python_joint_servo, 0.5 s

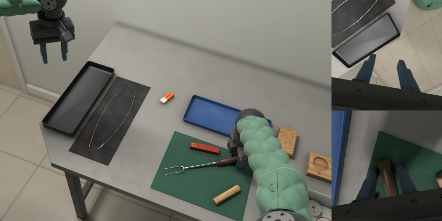R joints -41 116 11 87 110 -59 73, 713 -753 16, 2 -5 -100, -93 -36 -1, 40. L joints 103 11 -88 83 -76 101 -74, 777 -141 282, -5 8 -100, -55 83 10, 44. Torso joints 561. Camera 55 -527 1018, 63 3 -78, 16 -98 9
right.servo_j([-0.717, 2.020, 0.197, 1.525, 1.925, -1.021, 1.281])
right.gripper.move(0.040)
left.servo_j([1.803, 0.193, -1.534, 1.443, -1.334, 1.766, -1.287])
left.gripper.move(0.044)
torso.move(0.561)

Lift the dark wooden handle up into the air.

right.servo_j([-0.716, 2.020, 0.197, 1.526, 1.926, -1.023, 1.281])
right.gripper.move(0.000)
left.servo_j([1.803, 0.192, -1.535, 1.442, -1.334, 1.766, -1.287])
